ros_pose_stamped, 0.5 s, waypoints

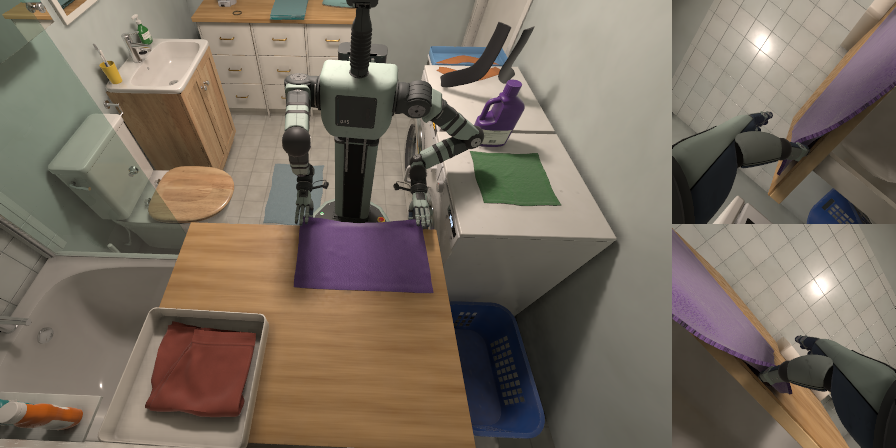R 411 -148 841, 60 5 -79, 79 8 61, 75, tips 30 32 104, 22 116 87, 3 123 91, -14 117 86. L 365 273 839, 61 6 -79, -78 -7 -62, 74, tips 31 -33 103, 22 -116 86, 4 -123 91, -14 -117 87. Base. Camera 1110 62 1821, -58 -8 -81, -13 99 0
right_pose: {position: {x: 0.4106, y: -0.1481, z: 0.8413}, orientation: {x: 0.635, y: 0.703, z: 0.234, w: 0.219}}
right_gripper: {position: 0.0749}
right_thumb: {thumb_x: 0.0296, thumb_y: 0.0323, thumb_z: 0.1042}
right_index: {index_x: 0.0218, index_y: 0.1163, index_z: 0.0865}
right_middle: {middle_x: 0.0032, middle_y: 0.1232, middle_z: 0.0911}
right_ring: {ring_x: -0.0144, ring_y: 0.1174, ring_z: 0.0864}
left_pose: {position: {x: 0.3646, y: 0.2728, z: 0.8389}, orientation: {x: -0.698, y: 0.637, z: -0.218, w: 0.243}}
left_gripper: {position: 0.0745}
left_thumb: {thumb_x: 0.0312, thumb_y: -0.0328, thumb_z: 0.1032}
left_index: {index_x: 0.0217, index_y: -0.1164, index_z: 0.0864}
left_middle: {middle_x: 0.0039, middle_y: -0.1234, middle_z: 0.0915}
left_ring: {ring_x: -0.0142, ring_y: -0.1174, ring_z: 0.0868}
base: {forward: 0.0000, left: 0.0000, turn_left: 0.000}

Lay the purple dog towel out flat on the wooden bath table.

right_pose: {position: {x: 0.4135, y: -0.1452, z: 0.8429}, orientation: {x: 0.635, y: 0.703, z: 0.234, w: 0.219}}
right_gripper: {position: 0.0753}
right_thumb: {thumb_x: 0.0296, thumb_y: 0.0316, thumb_z: 0.1041}
right_index: {index_x: 0.0221, index_y: 0.1173, index_z: 0.0853}
right_middle: {middle_x: 0.0033, middle_y: 0.1229, middle_z: 0.0906}
right_ring: {ring_x: -0.0145, ring_y: 0.1170, ring_z: 0.0869}
left_pose: {position: {x: 0.3665, y: 0.2696, z: 0.8411}, orientation: {x: -0.698, y: 0.637, z: -0.218, w: 0.242}}
left_gripper: {position: 0.0738}
left_index: {index_x: 0.0218, index_y: -0.1163, index_z: 0.0861}
left_middle: {middle_x: 0.0040, middle_y: -0.1235, middle_z: 0.0913}
left_ring: {ring_x: -0.0145, ring_y: -0.1177, ring_z: 0.0866}
